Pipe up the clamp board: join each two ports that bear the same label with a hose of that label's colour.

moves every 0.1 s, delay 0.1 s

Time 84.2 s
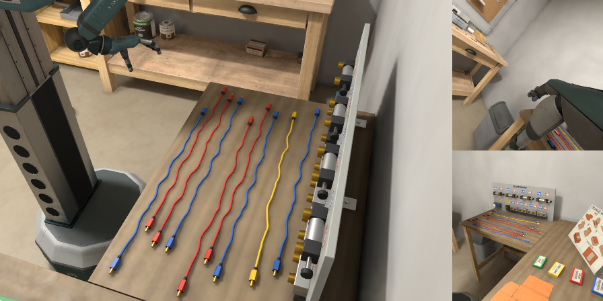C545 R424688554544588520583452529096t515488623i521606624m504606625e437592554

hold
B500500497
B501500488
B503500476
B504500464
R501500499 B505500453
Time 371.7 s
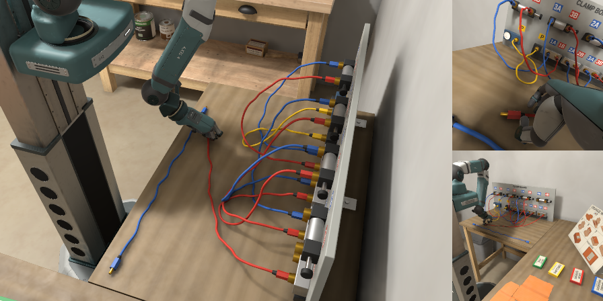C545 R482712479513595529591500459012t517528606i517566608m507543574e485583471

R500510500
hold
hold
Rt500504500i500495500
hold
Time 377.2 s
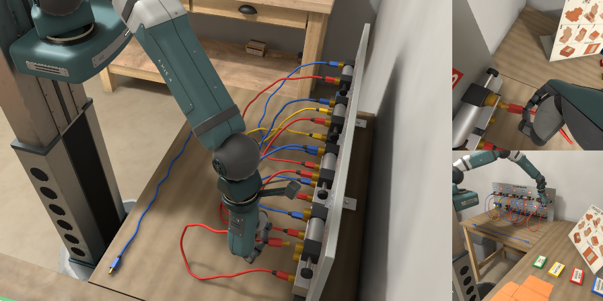C545 R513667355546581537456557430000t518537606i519553608m507546562e451559414

Rt502515491i503485490m500500498
Rt501511494i502488493m500500499
hold
Ri502488493m500500501
hold
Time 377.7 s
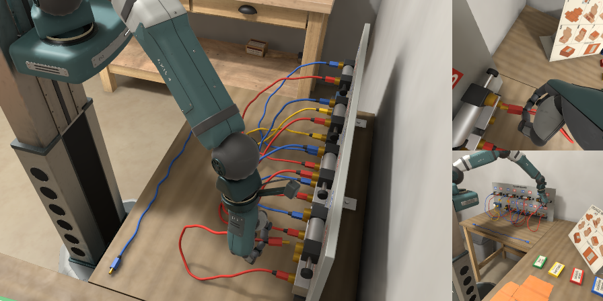C545 R513667355546581537456557430000t518537606i520553608m507546561e451559414

R501499499501501501500
R504499497503503502500
R505499496503503502500
R503499497502502501500
R502499499
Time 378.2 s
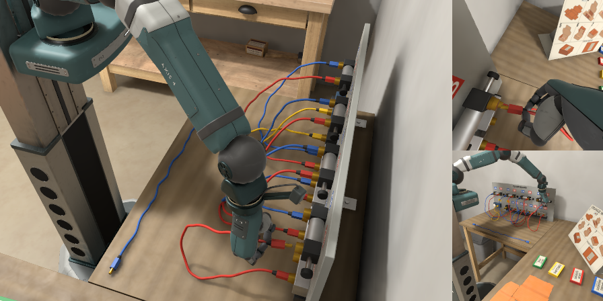C545 R515666354546580538453558434000t518537606i519553608m507546562e452562413

hold
R502500499
R503500499
R504500499
R505500499
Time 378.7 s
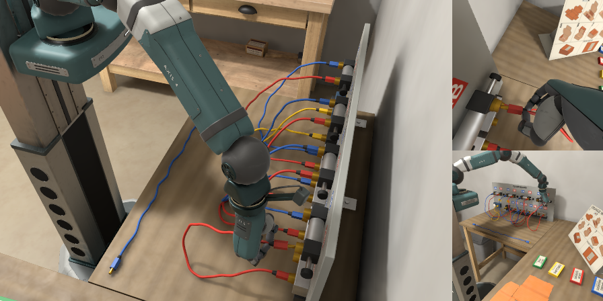C545 R516666353546580538452558434000t518537606i519553608m507546562e453563413

R505500498
Rt502513493i503487492m500499501
Rt502515491i503485490
Rt503518489i504483488
Rt503520487i504481486
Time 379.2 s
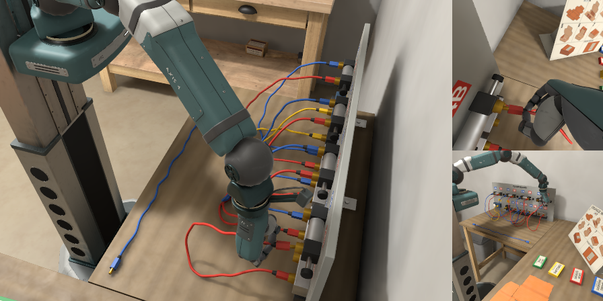C545 R517666353546580538452558434000t517537606i519553608m507545562e453565413

Rt504522485i505479483
Rt504524483i505477481
R503498500
R507496502499499499500
R511494502499498499500
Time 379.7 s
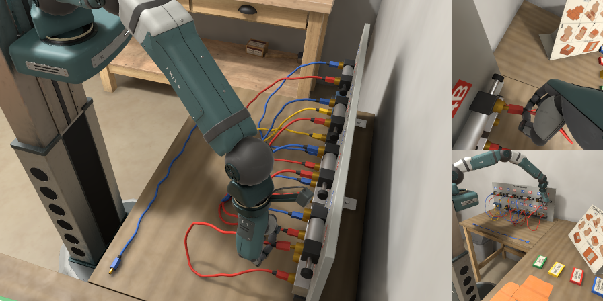C545 R517666353546580538452558434000t517538606i519553608m507545562e453565413

R513495500499498499500
R513496497499498499500
R513497496
R513499496
R511498496
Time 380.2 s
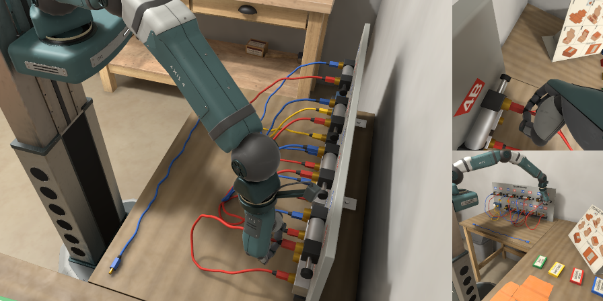C545 R520665353546580538454558433000t516538606i519554608m507545562e454566413

hold
hold
R505498498
R502499499
R499499500
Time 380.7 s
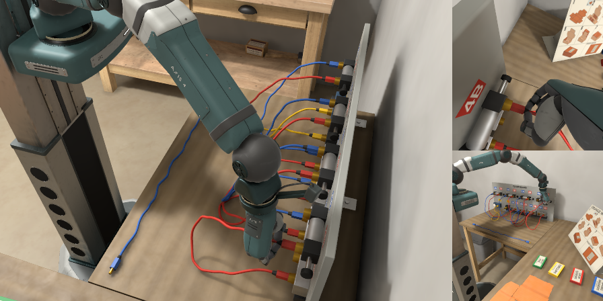C545 R521665353546580538454558433000t515539605i519554608m507545562e455566413

R497500501
R497500501
hold
hold
R497500501t505520487i504479484m500500501
Rt504509494i502491492m500499505
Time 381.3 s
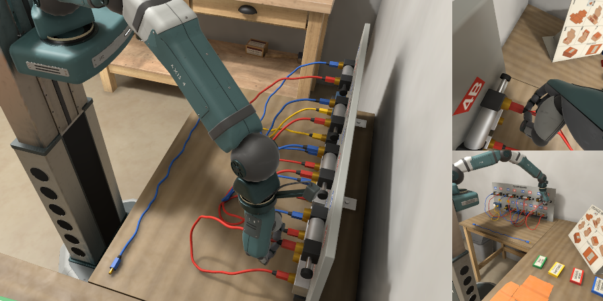C545 R520665354546580538455558432000t515538605i519553608m507545562e454564413

R497499501500500500500t503496501i499507498m500498508
R496498500t502490502i498513500m499500507
R494490496t501489502i498514500m499500504
R491482491499500499500i499509501m500500502
R486482491497495499500t500497500i500502500m500500502
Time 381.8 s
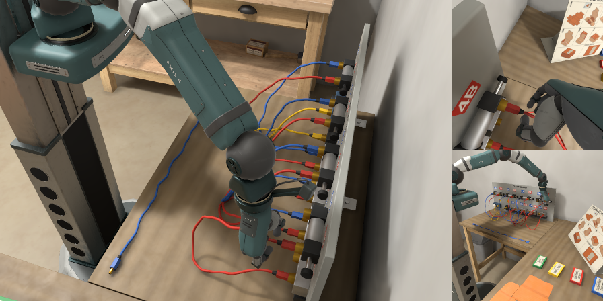C545 R518662352546580538455558432011t517529607i517566608m506544571e453563413

R481485493495489499500m500500503
R476491497493485499500
R472497501492483499500i500499500m500500502
R465503505492483500500
R459508509491484501500t500501500
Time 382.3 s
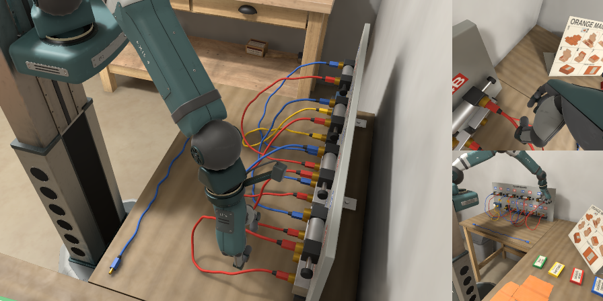C545 R505658351538584538474549417013t517527607i518566608m506543574e446552414

R456512512491484501500
R454513513490484502500
R453514513490484503500
R453514514490485503500
R453514514489485504500
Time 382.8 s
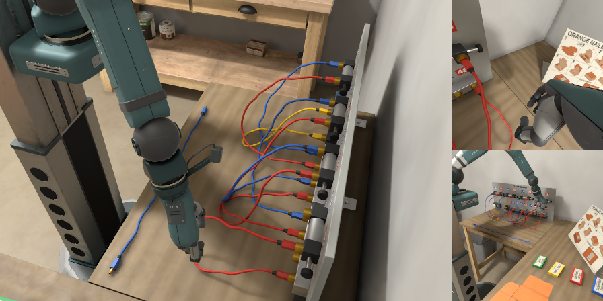C545 R481665357525592531499533405012t517528607i517566608m506543574e436540416

R452514514489485505500
R452514514489486506500
R452515514489487507500
R454515513489487507500
R458514513489487508500
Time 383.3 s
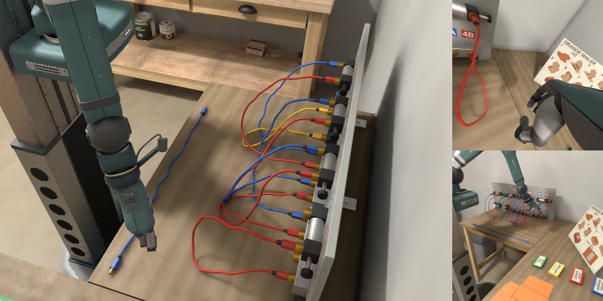C545 R455672364509598516522513403012t517528607i517566608m506543574e427536415

R464514511490487509500
R471515509490487509500
R478515507490487509500
R483514506490487509500
R488514505491486509500
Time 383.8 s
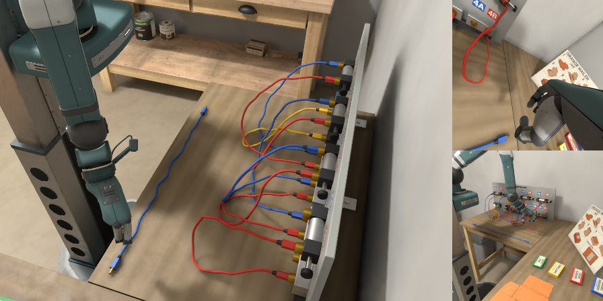C545 R438680369491600496545500410012t517528607i517566608m506543574e422540410

R492514504491486509500
R494514503491487509500
R494514504491487509500
R494514504491487510500
R494514504490487510500
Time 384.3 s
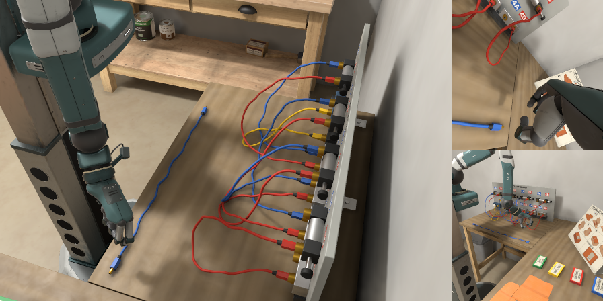C545 R434688370478594475566496425012t517528607i517566608m506543574e423549404

R494514504490487510500
R494515504491488510500
R495517504491489510500
R495520503491490509500
R497523502495493506500
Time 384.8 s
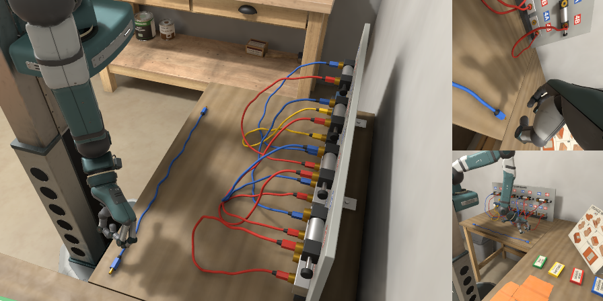C545 R430696372469583453582498442012t517528607i517566608m506543574e425561398

R498524501498497503500
R500516500
R500506501
hold
hold
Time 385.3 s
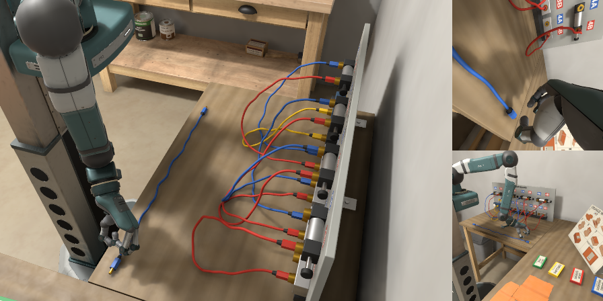C545 R430704372467580449584500446012t517528607i517566608m506543574e427573395

hold
R500509500
R500518500
R500521500
R500520500
R500518501
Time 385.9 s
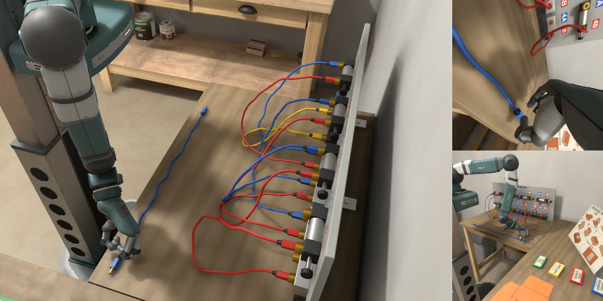C545 R430710372467580449584500446012t517528607i517566608m506543574e427579394

R500514501
R500508500
hold
hold
Rt501504500i501496500
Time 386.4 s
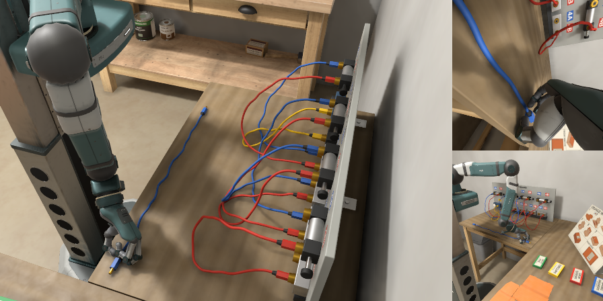C545 R430715372467580449584500446012t517528606i517566607m506543574e427585393

hold
hold
Ri500496501
Rt500502500i500496501
Rt500498501i500496501
Rt500497500i500495500
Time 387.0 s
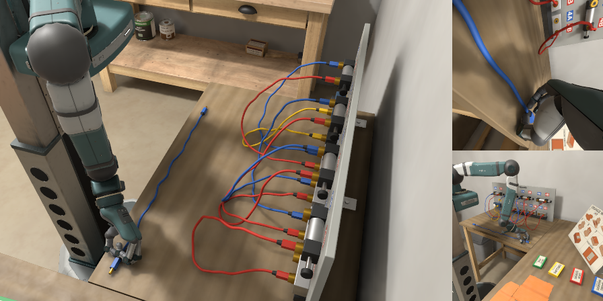C545 R430715372468580449584500446005t517533606i518562607m506543574e427585393

R499502501
Ri501495500
hold
Ri500496500
Ri500496501
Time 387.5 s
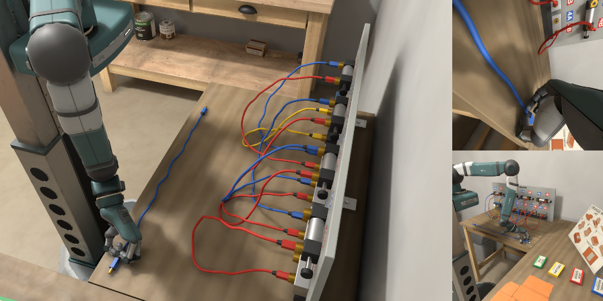C545 R430715372468580449584500446006t517529606i519557607m506543574e427585393

Rt501504499i501497499
Rt502514494i502489494m500500497
Rt503523488i504482487
Rt503523487i504481486m500500497
Ri503481487m500500497
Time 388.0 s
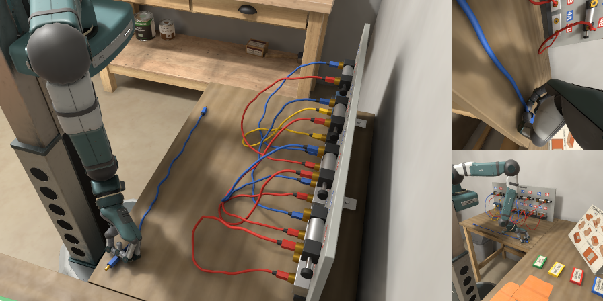C545 R430715372468580449584500446000t518536604i520553605m506543572e427585393

Rm500500497
Rt503520488m500500497
Rt503521487i504480486m500500497
Ri505479486m500500497
R500496500
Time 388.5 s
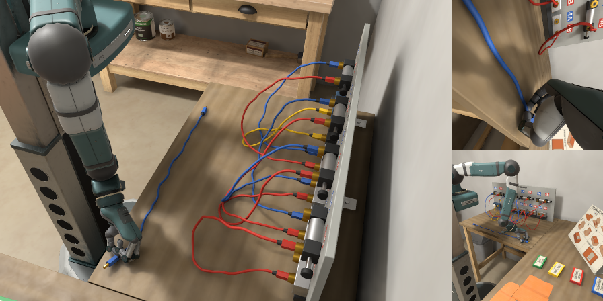C545 R430715372468580449584500446000t518537605i519553606m506544567e427585393

R500486503m500500497
R503473504500498501500
R508463505500495503500t503518489i504482488m500500497
R514459504501491506500t502515492i503485491m500500497
R519459502501487509500t502514493i503486492m500501498
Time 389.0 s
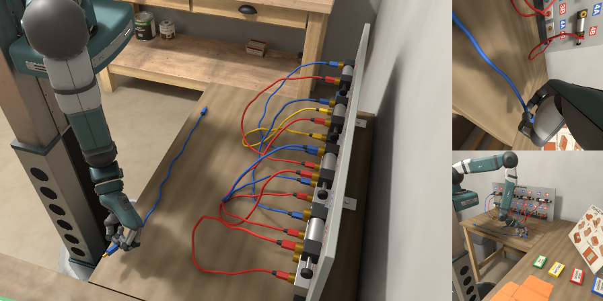C545 R432703374468579448587503451000t517537606i519552607m506544563e429574395

R522460501501486510500t502517490i503484489m500502499
R523460501501485510500t503519488i504482487
R523460500501485510500t502516491i503485490
R524461500501485510500t502512493i503488492
R525465499500485510500
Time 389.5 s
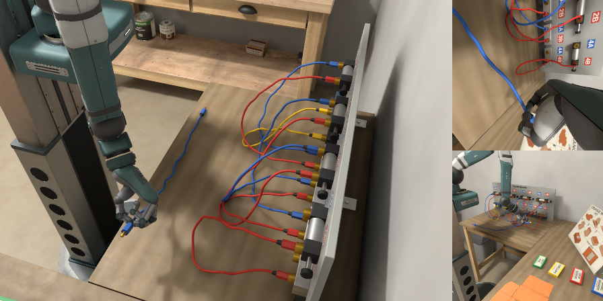C545 R444681374469574440595520476000t517536606i519552608m506545562e433547408

R527470499500485510500i503488492m500500501
R529474499500484509500t502514492i503487491
R532479498500484509500t502513493i503488492
R534484497500484509500t502515492i503486491
R536489497500485508500t502514493i503487492
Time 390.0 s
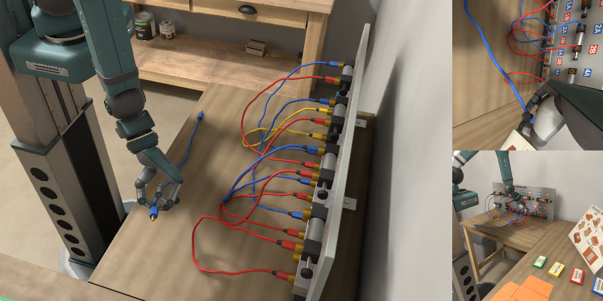C545 R460666373475569432593538504000t517536606i519552608m506545562e434532423

R539495497500484508500t502516491i503485490
R541499496500484508500t503519489i504483488
R543503496499484508500t503521487i504481486
R544505496499484508500t504523485i505479484
R546505496499484508500t504525482i506477481
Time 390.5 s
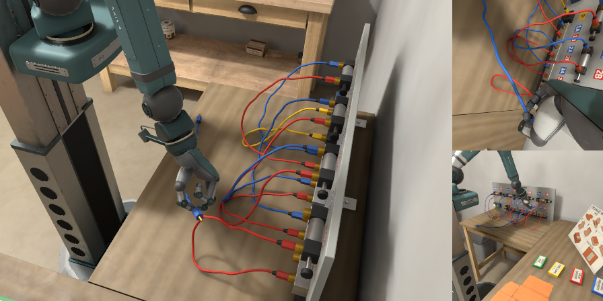C545 R481665370486565425581551530000t517536606i519552608m506545562e441533427

R547505496499484507500
R547506496499484507500
R547506496499483508500t504524483
R545508496499483508500
R539512497498484508500
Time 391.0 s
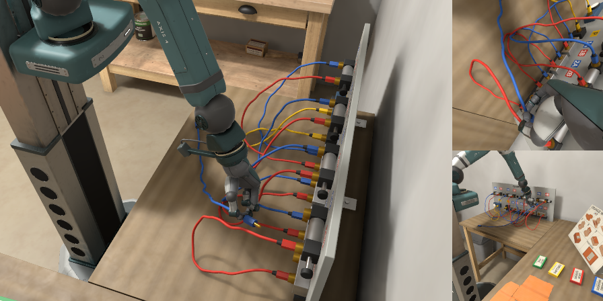C545 R507668367500563422559563551000t517537606i519552608m506545562e452543426

R530518499498484508500
R518525500499484508500
R505533502499485509500
R493540503499485509500
R489543503499485509500t503521486i505480485
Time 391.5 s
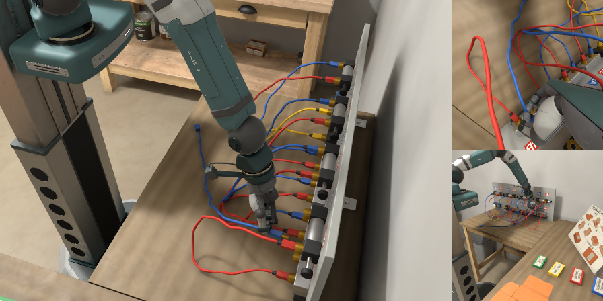C545 R517681366513562423531571563000t517537606i519552608m506545562e461557424

R492544501500486508500t503518489i504483488m500500498
R501536498500490506500t502514492i503487491
R512524496500494502500t502512493i503488492m500500499
R515511496t502515491i503486490m500500501
R508504498t502513493i503488492
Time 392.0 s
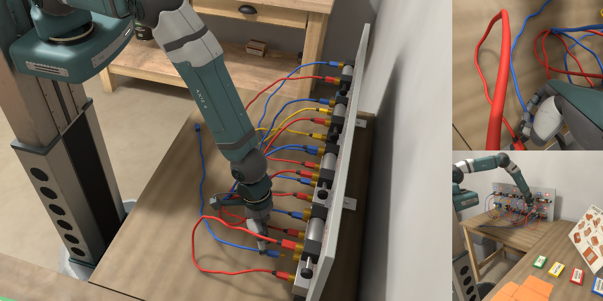C545 R518700365521564426512574567000t517536606i519552608m507545561e464574420

R502500500500500500500
hold
hold
hold
R503500501
R505499503
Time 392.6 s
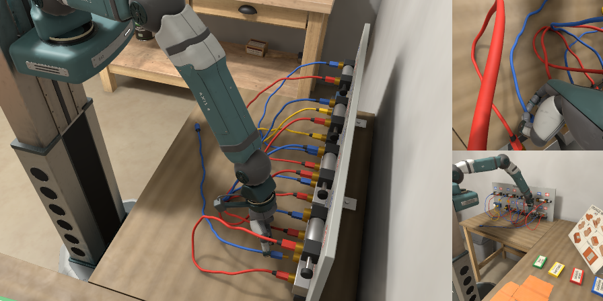C545 R519700365521564426512574567000t517536606i519552608m507545562e465576421

R504499502
R503499500500500500500
hold
R501500500
R502500500
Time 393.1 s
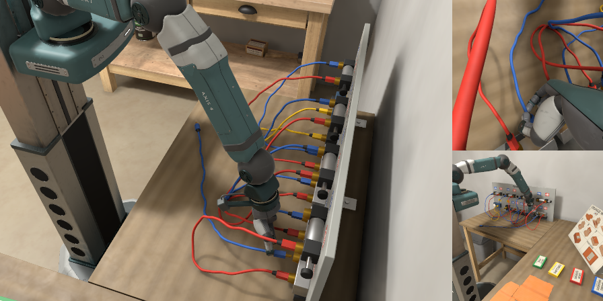C545 R521700366521564426512573567000t517536606i519552608m507545562e466577421

R504500499
R505500498
R505500498
R503500499
Rt502515491i503486490m500500501
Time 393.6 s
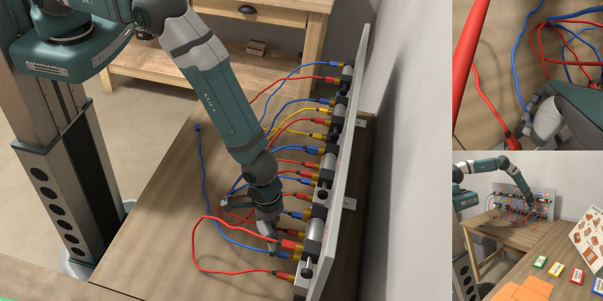C545 R523700365521564426512573567000t517536606i519552608m507545562e466578421

Rt503518489i504484488
Rt503520488i504482487
Rt503522486i505480485
Rt503524484i505478483
R502500499t504525483i506477481
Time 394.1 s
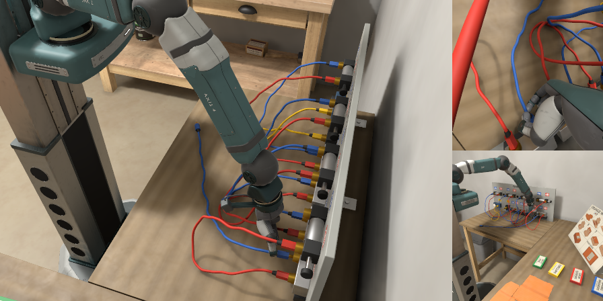C545 R523700365521564426512573567000t518536606i519552608m507545563e466578421

R506499500501497502500
R510499501502495504500
R512498499502494505500
R512497496501494504500
R513496495500496502500
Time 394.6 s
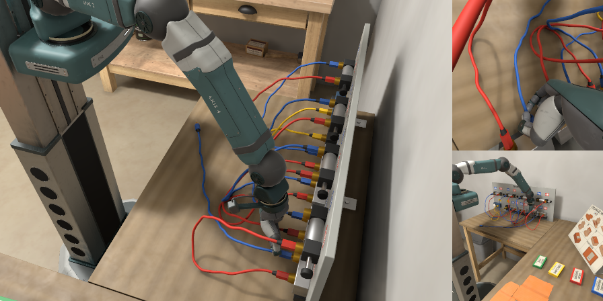C545 R525700365522567429503572569000t518537606i519552608m507545563e467581422

R512497495500498501500
R512496495
hold
hold
R508497496
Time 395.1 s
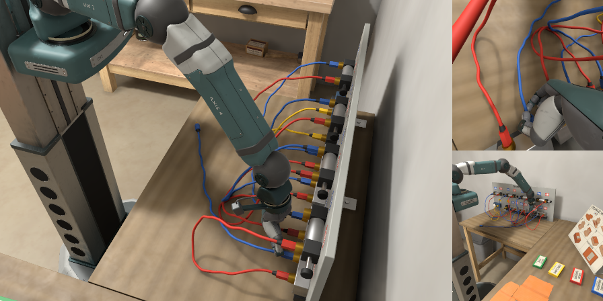C545 R526700365522568430500571570000t518537606i519552607m507545563e467583422

R505498498
R502499499
R499500501
hold
R500500501
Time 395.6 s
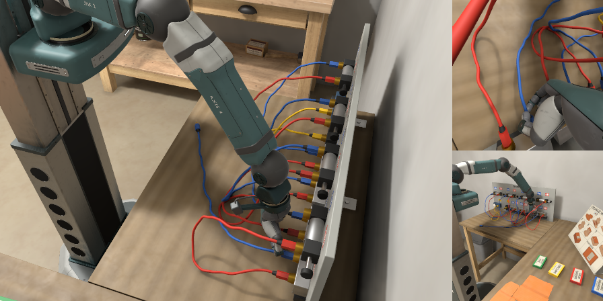C545 R526700365523567430500572569000t518537606i519552608m507545563e467582422

hold
hold
R499500501t503522485i505480484m500499501
Rt501511493i502493493m500499504
Rt500498499i499508499m500499508
R498498502t499491502i498514500m500499509
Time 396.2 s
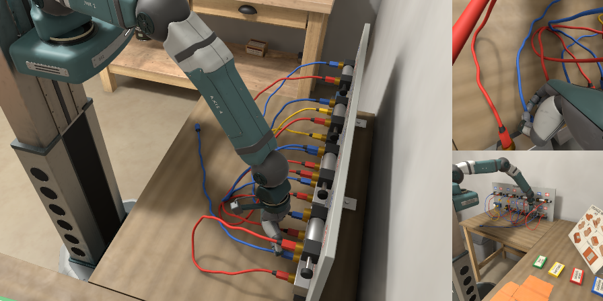C545 R525700365523568430500572569000t518537606i519553608m507544565e467581422

R494491505t499489503i498514500
R492479506500501500500t499491502i499509500m500499504
R492466502500505499500t500497499m500500502
R493456497501511497500t500501498i500501500
R495451493501515496500i500499501
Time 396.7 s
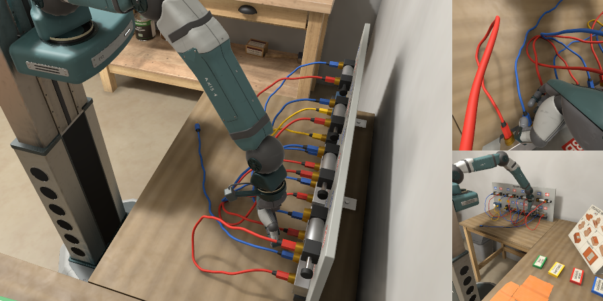C545 R522689367520567429505572569014t517526607i517568607m507543574e465572423

R496450492502517496500
R495455498502518495500
R492462506502519494500i500499500
R488473518503518494500
R484483529503518494500
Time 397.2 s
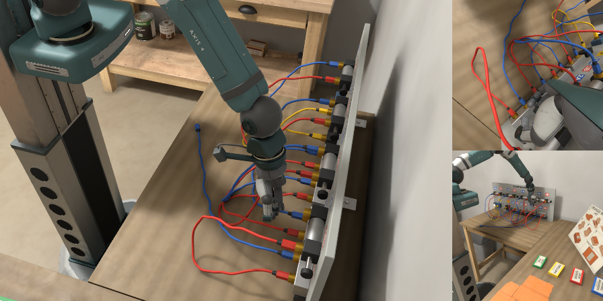C545 R518665367503569427534567565012t517528606i517566608m507543574e459552426

R481492538504517494500
R480497544504517493500
R479499547504517493500
R478499548505517492500
R478499548505517492500
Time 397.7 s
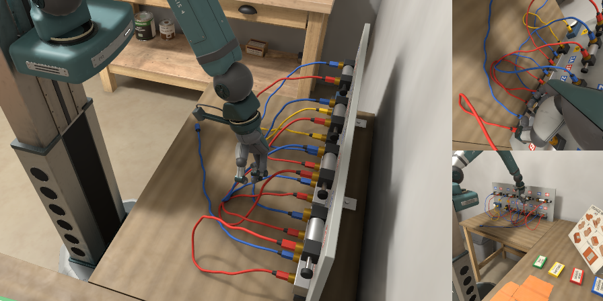C545 R507662389490574434562557554012t517528606i517566608m507543574e453537436

R478499548506516492500
R478500548507516493500
R479501548507516492500
R481503547507515492500
R483507546508515492500
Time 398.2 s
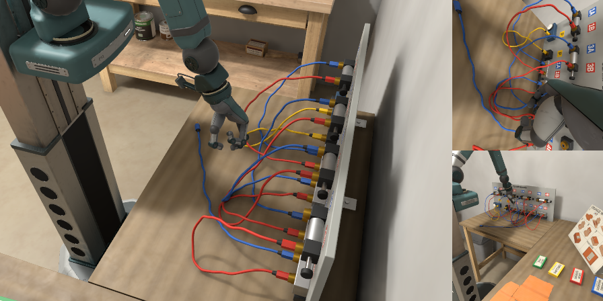C545 R495663415484583446584540537012t517528606i517566608m507543574e448527447

R487511544509515492500
R490515543509515492500
R491518542510514492500
R492519541511514492500
R493520540511514492500
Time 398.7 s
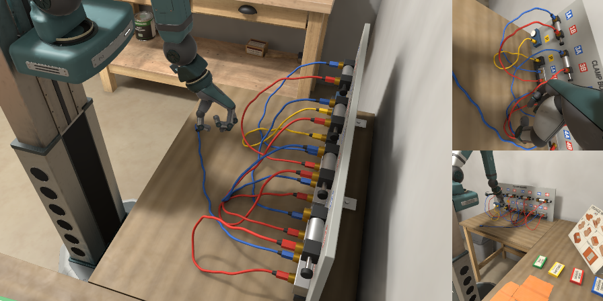C545 R488670439486593465596521518012t517528606i517566608m507543574e452527454

R493520540512513492500
R493521541512512492500
R492521542513512493500
R492521542514511493500
R492521541515511494500
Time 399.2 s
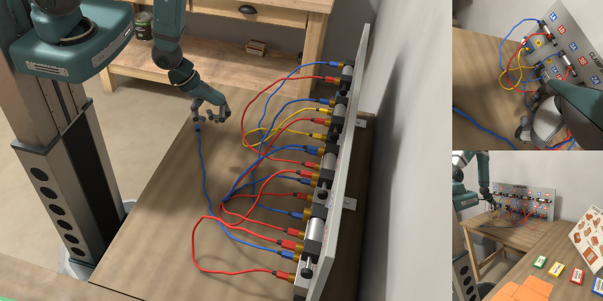C545 R484682461494599490600506497012t517528606i517566608m507543574e465538461

R491521540515511494500
R488521537515510494500
R485520530515511495500
R482519522515512496500
R477519515513511497500
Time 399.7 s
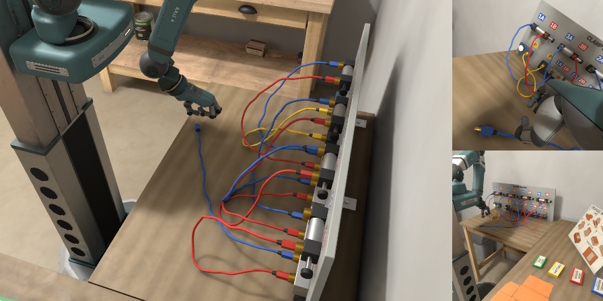C545 R478693480505598517597499477012t517528606i517566608m507543574e478557473

R474520509510509498500
R481523505506506499500
R491524502
R497515500
R499505500500500500500
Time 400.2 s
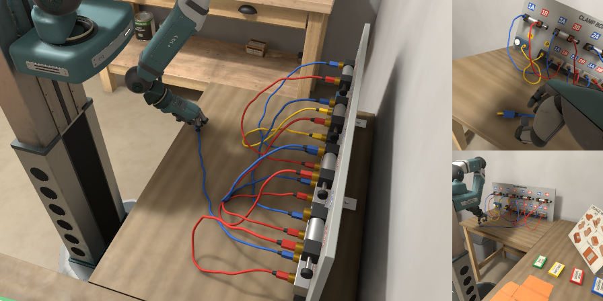C545 R470704484510595529594500466012t517528606i517566608m507543574e484580477

hold
hold
hold
R505508502502502499500
R509517504505505498500
R510521504506505497500
